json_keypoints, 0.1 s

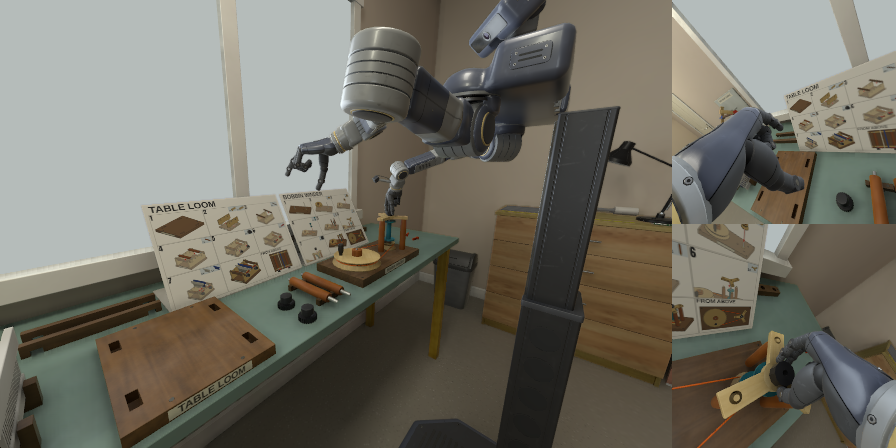R 536 -294 228, 0 0 -100, 63 -77 0, 33, tips 4 23 123, 26 70 125, 8 73 126, -9 40 58, -22 41 52. L 462 340 412, 39 13 -91, -76 -51 -40, 57, tips 15 2 124, 15 -96 125, 6 -44 74, -10 -40 66, -22 -39 60. Base. Camera -90 812 438, 65 -73 -21, -74 -67 0
{"right": {"points": [536.7, -293.7, 347.7, 519.4, -273.0, 227.8, 553.2, -314.4, 227.7], "thumb": [3.8, 23.3, 123.4], "index": [25.8, 70.1, 125.3], "middle": [7.9, 73.5, 125.8], "ring": [-9.4, 39.6, 57.9], "little": [-21.5, 40.7, 52.4]}, "left": {"points": [415.5, 323.9, 521.1, 433.0, 320.3, 396.4, 491.4, 359.2, 426.9], "thumb": [15.1, 1.8, 124.1], "index": [15.4, -95.5, 125.4], "middle": [6.4, -44.0, 74.5], "ring": [-9.9, -40.3, 65.8], "little": [-21.8, -39.0, 59.8]}, "base": [0.0, 0.0, 0.000]}

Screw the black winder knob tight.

{"right": {"points": [535.9, -294.2, 348.6, 514.9, -269.0, 228.7, 555.9, -319.4, 228.5], "thumb": [6.8, 14.3, 123.4], "index": [24.8, 77.1, 125.3], "middle": [7.9, 80.5, 125.8], "ring": [-9.4, 39.6, 59.9], "little": [-21.5, 40.7, 54.4]}, "left": {"points": [414.6, 323.7, 521.4, 431.9, 320.0, 396.6, 490.7, 359.1, 427.3], "thumb": [15.0, 1.9, 124.6], "index": [15.4, -95.7, 125.4], "middle": [6.4, -44.1, 73.7], "ring": [-10.1, -40.0, 65.7], "little": [-21.6, -39.1, 59.9]}, "base": [0.1, 0.1, 0.000]}
